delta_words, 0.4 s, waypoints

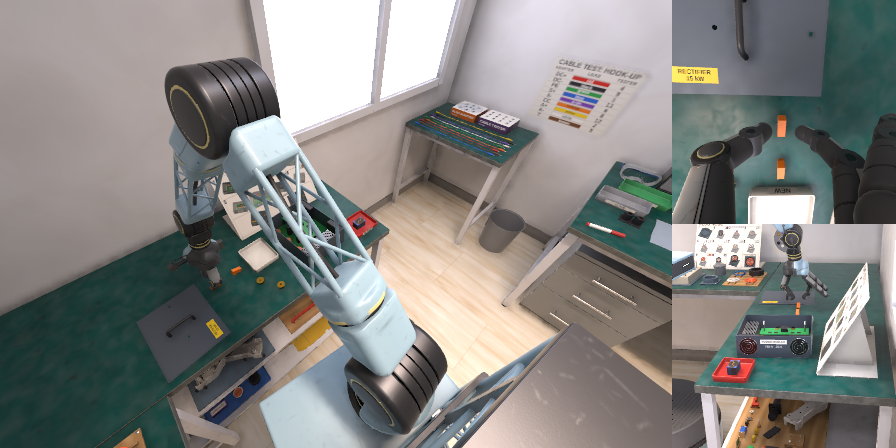R -443 796 495, -16 98 -8, -70 -6 71, 30, tips 0 -28 175, 30 122 159, 0 25 178, -30 123 158. Camera 862, 0 73 69, 100 0 0

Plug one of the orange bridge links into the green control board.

R left 1 down 39 away 1 tipaway 0 open 1t500501500i500503497m500500500r500502497
